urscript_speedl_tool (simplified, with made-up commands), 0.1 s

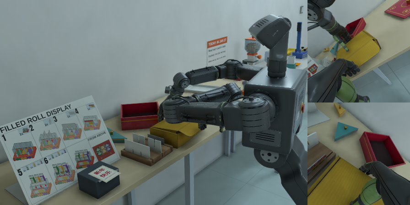R 46 656 1540, 13 97 -21, -79 23 57, 96, tips 15 -12 123, 20 104 124, 4 106 125, -12 107 122, -28 103 103. L 245 644 1407, 3 100 0, 80 -2 -60, 71, tips 15 -4 124, 21 -89 126, 4 -90 125, -12 -90 121, -27 -92 108. Base. Camera 740, -2 34 94, 100 5 0

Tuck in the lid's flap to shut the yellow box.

right: speedl(in_tool([0.013, 0.003, -0.023, 0.43, 0.00, 0.01]), a=5)
right: rq_move(0)
right: set_thumb([0.000, 0.000, 0.000])
right: set_index([0.000, 0.000, 0.000])
right: set_middle([0.000, 0.000, 0.000])
right: set_ring([0.000, 0.000, 0.000])
right: set_little([0.000, 0.000, 0.000])
left: speedl(in_tool([0.000, 0.000, 0.000, 0.00, 0.00, 0.00]), a=5)
left: rq_move(67)
left: set_thumb([0.000, 0.000, 0.000])
left: set_index([0.000, 0.000, 0.000])
left: set_middle([0.000, 0.000, 0.000])
left: set_ring([0.000, 0.000, 0.000])
left: set_little([0.000, 0.000, 0.000])
set_base([0.000, 0.000, 0.00])
